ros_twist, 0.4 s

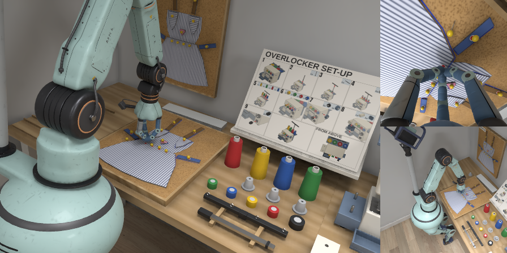R 316 28 29, -2 4 -100, 100 -3 -2, 0, tips 0 -6 144, 1 7 144, -6 0 145. Base. Camera -525 -574 668, 78 40 -49, 50 -86 9

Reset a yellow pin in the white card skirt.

twist: {linear: {x: -0.002, y: 0.003, z: 0.005}, angular: {x: 0.00, y: 0.00, z: 0.00}}
gripper: {position: 0.000}
thumb: {thumb_x: 0.000, thumb_y: 0.008, thumb_z: -0.001}
index: {index_x: 0.000, index_y: 0.000, index_z: 0.000}
middle: {middle_x: 0.000, middle_y: 0.000, middle_z: 0.000}
cmd_vel: {linear: {x: 0.000, y: 0.000}, angular: {z: 0.000}}
